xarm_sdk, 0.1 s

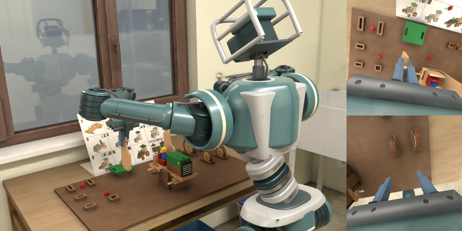R 378 -170 164, 0 0 -100, 1 -100 0, 62. L 502 257 191, 25 0 -97, 0 -100 0, 7. Base. Camera -710 852 640, 79 -55 -25, -58 -81 -4
right.set_servo_cartesian([378.3, -169.7, 164.1, -179.8, -0.1, 0.4])
right.set_gripper_position(482)
left.set_servo_cartesian([501.6, 257.3, 191.5, -179.8, -14.2, -0.1])
left.set_gripper_position(57)
base.move(0.0, 0.0, 0.0)

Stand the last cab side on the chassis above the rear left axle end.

right.set_servo_cartesian([378.4, -169.6, 164.4, -179.6, -0.3, 0.4])
left.set_servo_cartesian([477.3, 210.9, 197.9, -180.0, -14.0, -0.2])
left.set_gripper_position(2)
base.move(-0.2, 0.2, 0.0)
